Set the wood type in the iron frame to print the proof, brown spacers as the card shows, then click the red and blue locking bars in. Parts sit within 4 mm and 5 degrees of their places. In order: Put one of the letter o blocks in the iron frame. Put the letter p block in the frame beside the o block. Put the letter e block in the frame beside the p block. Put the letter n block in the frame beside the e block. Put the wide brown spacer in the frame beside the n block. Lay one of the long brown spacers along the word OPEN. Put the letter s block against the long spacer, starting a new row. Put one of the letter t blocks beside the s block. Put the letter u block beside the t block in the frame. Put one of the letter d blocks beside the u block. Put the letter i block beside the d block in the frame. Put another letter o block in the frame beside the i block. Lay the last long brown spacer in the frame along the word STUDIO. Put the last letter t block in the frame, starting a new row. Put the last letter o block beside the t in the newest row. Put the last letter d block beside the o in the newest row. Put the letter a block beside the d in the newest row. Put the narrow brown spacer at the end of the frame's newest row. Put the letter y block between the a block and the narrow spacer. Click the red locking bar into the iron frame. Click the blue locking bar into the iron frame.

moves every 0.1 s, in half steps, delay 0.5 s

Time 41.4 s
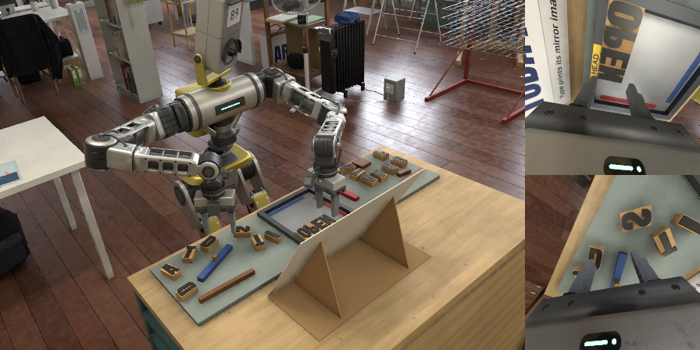C531 R450709527500600499600500491063e379639532 L529709544500600500440500580053e541665612

L558500627
L558500627
L560500628e516478638
L560500628e504468640
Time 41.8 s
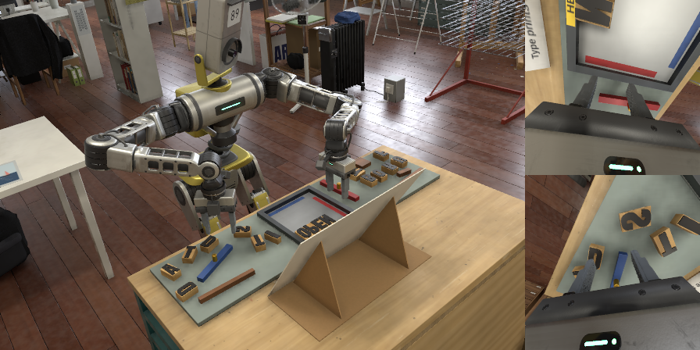C531 R450709527500600499600500491063e379639532 L540709567500600499439501580053e557669632

L558500624501498499500e491464637
L553500612
L544500595
L528500562501500501500
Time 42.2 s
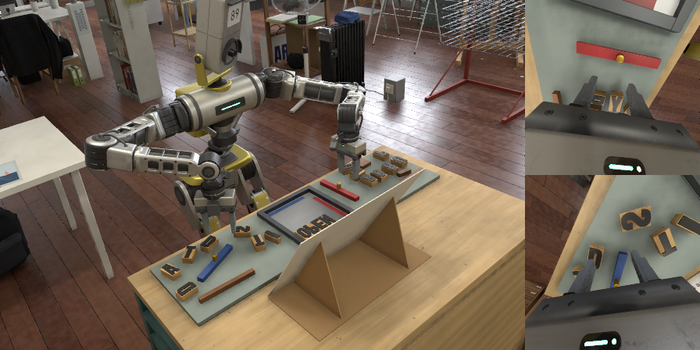C531 R450709527500600499600500491063e379639532 L553709594500600500439500579053e566669660

L514498529
L505500510
hold
hold
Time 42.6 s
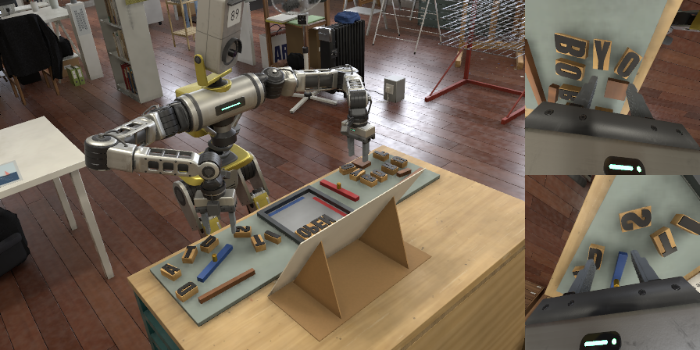C531 R450709527500600499600500491063e379639532 L565709620501600500438501579053e564662689

hold
L501508499500500500511
L501520499499500501500
L501536499
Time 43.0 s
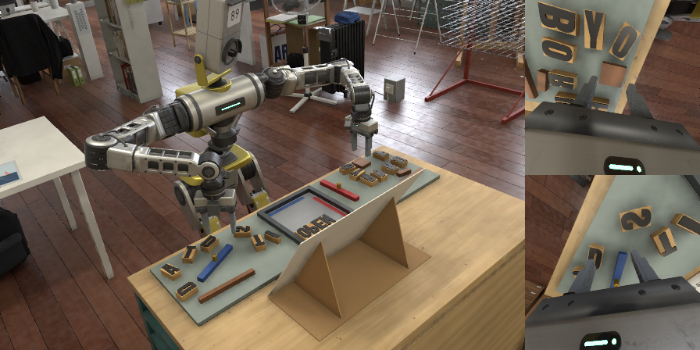C531 R450709527500600499600500491063e379639532 L568709626501600500438500579053e562658698

L501548501
L500542500
L500530500
L500514500
hold
